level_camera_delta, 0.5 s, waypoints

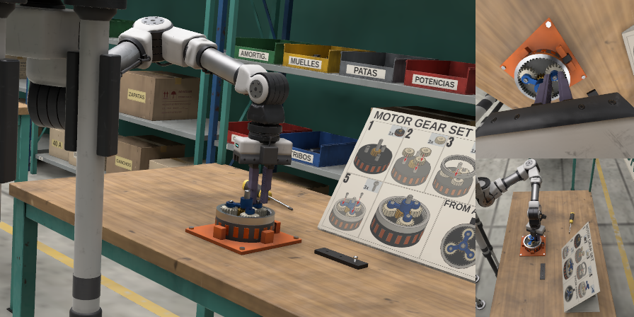R 76 382 1584, 0 100 -1, 95 0 32, 14. Base. Camera 464, 2 19 98, 100 -9 0

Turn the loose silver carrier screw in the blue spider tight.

R500500500500560500486 B500500500
